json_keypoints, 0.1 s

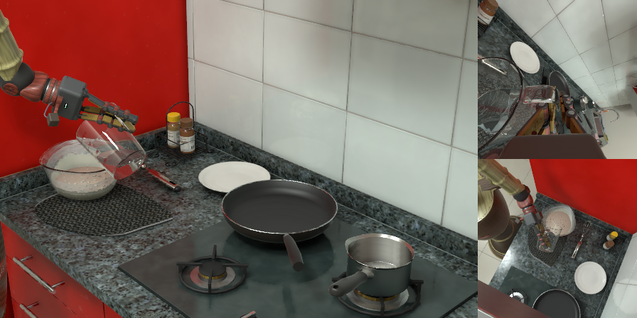R 422 354 250, 91 10 -40, 41 -37 83, 8. Camera 771 -1302 898, -5 91 -41, 100 5 0
{"arm": {"points": [312.8, 341.4, 298.3, 416.2, 358.7, 238.2, 427.8, 348.3, 261.9]}}

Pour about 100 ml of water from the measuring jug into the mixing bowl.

{"arm": {"points": [297.0, 354.3, 294.7, 407.5, 366.3, 248.2, 413.9, 359.8, 266.0]}}
